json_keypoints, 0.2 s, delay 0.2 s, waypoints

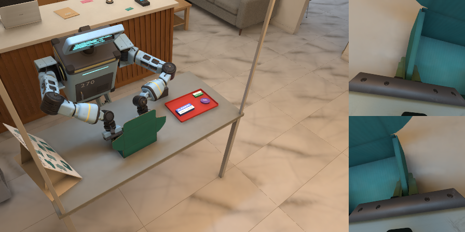R 530 -77 855, 46 1 -89, 4 -100 0, 10. L 511 158 847, 43 2 -90, 4 -100 0, 9. Base. Camera 1580 -467 2178, -57 44 -70, 58 81 4
{"right": {"points": [474.7, -78.2, 961.6, 529.5, -61.9, 855.1, 530.6, -91.4, 855.2]}, "left": {"points": [460.0, 155.3, 955.2, 511.9, 143.0, 846.7, 510.8, 172.3, 846.8]}, "base": [0.0, 0.0, 0.000]}

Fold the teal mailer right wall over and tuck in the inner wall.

{"right": {"points": [473.3, -79.2, 940.4, 529.1, -63.7, 834.3, 530.1, -91.7, 834.5]}, "left": {"points": [458.5, 154.4, 939.5, 511.7, 141.8, 831.8, 510.8, 169.6, 831.7]}, "base": [-0.2, 0.1, 0.000]}
